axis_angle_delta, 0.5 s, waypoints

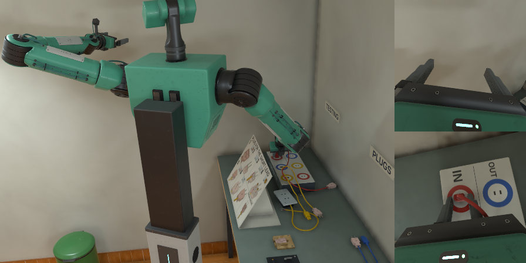R 731 -231 83, 52 25 -82, 43 -90 0, 32. L 421 500 795, 100 -3 -7, -5 -97 -22, 110. Base. Camera -1217 -631 1165, 83 37 -42, 38 -92 -7

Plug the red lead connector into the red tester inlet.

right position: -7.4 -3.8 10.8; rotation: -0.45 0.89 0.09 10.4; gripper: 3.2
left position: 0.0 -0.1 0.0; rotation: 0.74 -0.65 -0.17 0.1
base: 0.0 0.0 0.0
